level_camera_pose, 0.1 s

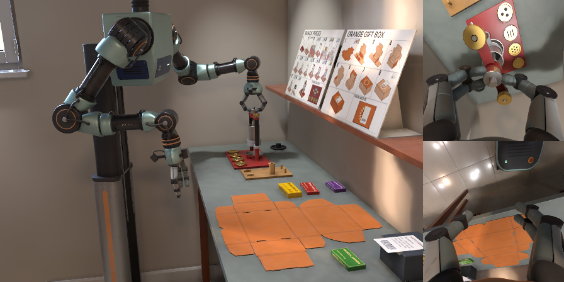R -124 518 1386, 14 99 -2, 13 0 99, 74, tips 0 -46 145, 12 45 147, -12 45 147. L 188 405 2092, 0 100 0, -95 0 30, 21, tips 0 19 129, 12 -19 131, -12 -19 131. Base. Camera 645, -1 25 97, 100 4 0
R469629597514599498513500599074t500500500i500500500m500500500 L547601773500600500405500530021t500500500i500500500m500500500 B500500500

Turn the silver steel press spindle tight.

L547601773500600500408500540007t500486492i500514492m500513493
